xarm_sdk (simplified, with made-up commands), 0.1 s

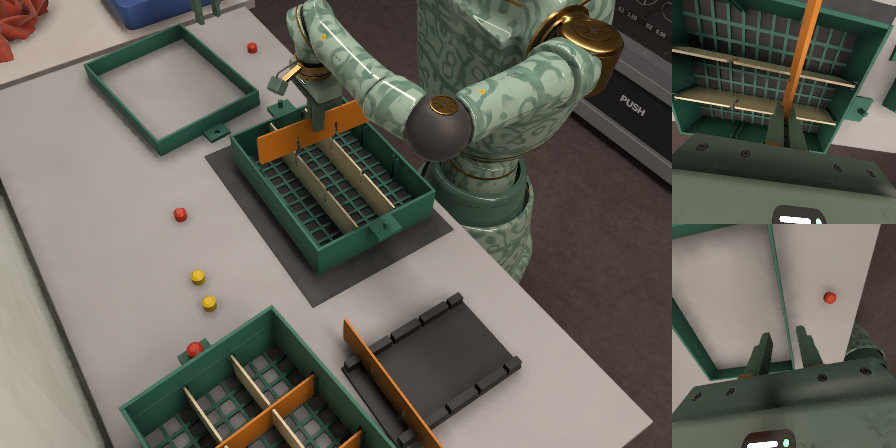R 512 -424 149, 0 -1 -100, -96 -27 1, 34. L 456 1 145, 0 1 -100, 4 -100 -1, 3. Base. Camera 833 782 935, -29 -55 -79, -88 47 0
right.set_servo_cartesian([511.6, -424.1, 148.5, 179.6, -0.5, -74.5])
right.set_gripper_position(265)
left.set_servo_cartesian([456.4, 1.5, 144.7, -179.4, -0.2, 2.2])
left.set_gripper_position(26)
base.move(0.0, 0.0, 0.0)

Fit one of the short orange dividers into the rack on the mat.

right.set_servo_cartesian([511.5, -423.8, 148.8, 179.6, -0.5, -74.5])
left.set_servo_cartesian([457.1, -11.2, 140.1, -179.8, -0.3, 4.3])
left.set_gripper_position(3)
base.move(0.0, -0.1, 0.0)
